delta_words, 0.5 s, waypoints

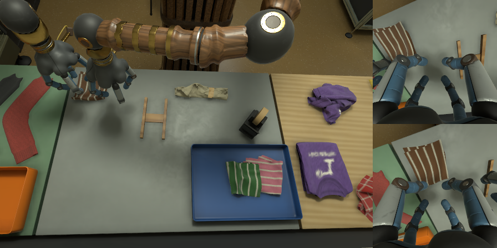R -376 673 434, 8 100 -3, 48 -6 -87, 58, tips 0 -39 179, 38 0 179, 0 39 179, -39 0 179. L -223 669 404, -5 100 2, 87 3 48, 57, tips 0 39 179, 38 0 179, 0 -39 179, -39 0 179. Base. Camera 800, 6 93 37, 100 -7 0

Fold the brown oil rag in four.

R left 73 down 62 away 34 tipaway 1 ccw 17 tipleft 2t500500500i500500500m500500500r500500500 L left 84 down 64 away 68 ccw 17 tipright 2 close 1t500500500i501500500m500500500r500500500 B500500500
